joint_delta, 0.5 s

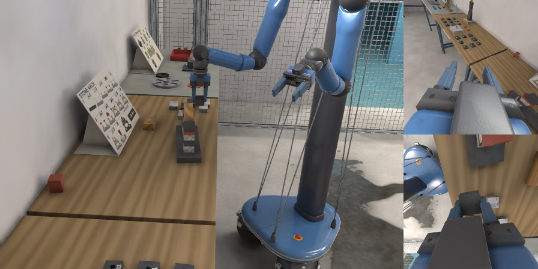R joints 1 12 96 0 -108 -67, 503 -225 137, 0 0 -100, 91 -41 0, 43. L joints 22 -8 136 0 -60 0, 511 390 366, 86 35 -37, 38 -93 0, 62. Torso joints 832. Base. Camera 1339 1346 796, -43 -79 -43, -88 46 3

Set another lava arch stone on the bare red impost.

R424654332500514571492 L500499501501500499500 B500500500
